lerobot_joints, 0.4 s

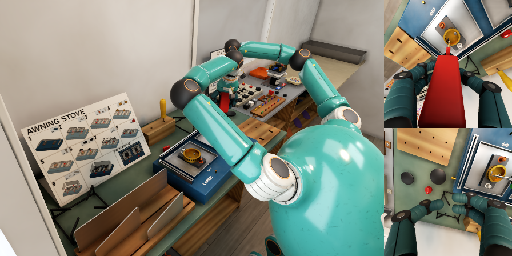R joints 145 55 -100 72 -61 91 105, 597 -146 213, 1 0 -100, -48 87 0, 13, tips 0 -16 130, 12 15 130, -12 14 131. L joints 145 49 -82 97 -74 81 137, 506 -30 238, 25 -18 -95, 56 83 -1, 35, tips 0 24 144, 12 -28 146, -12 -28 146. Torso joints 346. Base. Camera -137 725 752, 62 -56 -55, -64 -76 5
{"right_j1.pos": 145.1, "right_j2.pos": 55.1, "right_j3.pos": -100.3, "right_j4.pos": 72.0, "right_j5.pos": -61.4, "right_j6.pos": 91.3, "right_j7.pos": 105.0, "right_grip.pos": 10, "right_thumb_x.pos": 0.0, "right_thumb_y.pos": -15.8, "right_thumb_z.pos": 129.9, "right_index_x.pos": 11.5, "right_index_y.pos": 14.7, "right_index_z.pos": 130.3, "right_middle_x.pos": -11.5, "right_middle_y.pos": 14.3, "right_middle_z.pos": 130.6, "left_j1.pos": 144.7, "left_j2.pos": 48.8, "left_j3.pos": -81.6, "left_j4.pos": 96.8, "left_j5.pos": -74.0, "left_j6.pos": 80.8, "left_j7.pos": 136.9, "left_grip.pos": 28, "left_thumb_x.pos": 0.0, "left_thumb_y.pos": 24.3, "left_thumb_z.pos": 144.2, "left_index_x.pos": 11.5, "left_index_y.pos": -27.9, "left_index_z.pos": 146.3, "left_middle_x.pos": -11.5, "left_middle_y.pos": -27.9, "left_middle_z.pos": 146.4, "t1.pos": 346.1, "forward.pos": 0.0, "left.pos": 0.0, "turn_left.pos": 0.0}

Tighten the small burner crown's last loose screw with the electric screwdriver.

{"right_j1.pos": 145.1, "right_j2.pos": 55.1, "right_j3.pos": -100.3, "right_j4.pos": 72.1, "right_j5.pos": -61.4, "right_j6.pos": 91.3, "right_j7.pos": 105.0, "right_grip.pos": 10, "right_thumb_x.pos": 0.0, "right_thumb_y.pos": -14.9, "right_thumb_z.pos": 129.9, "right_index_x.pos": 11.5, "right_index_y.pos": 14.8, "right_index_z.pos": 130.3, "right_middle_x.pos": -11.5, "right_middle_y.pos": 14.5, "right_middle_z.pos": 130.8, "left_j1.pos": 144.8, "left_j2.pos": 48.8, "left_j3.pos": -81.5, "left_j4.pos": 96.7, "left_j5.pos": -73.9, "left_j6.pos": 80.9, "left_j7.pos": 136.9, "left_grip.pos": 16, "left_thumb_x.pos": 0.0, "left_thumb_y.pos": -10.2, "left_thumb_z.pos": 127.8, "left_index_x.pos": 11.5, "left_index_y.pos": 2.6, "left_index_z.pos": 134.8, "left_middle_x.pos": -11.5, "left_middle_y.pos": 3.0, "left_middle_z.pos": 134.4, "t1.pos": 346.1, "forward.pos": 0.0, "left.pos": 0.0, "turn_left.pos": 0.0}
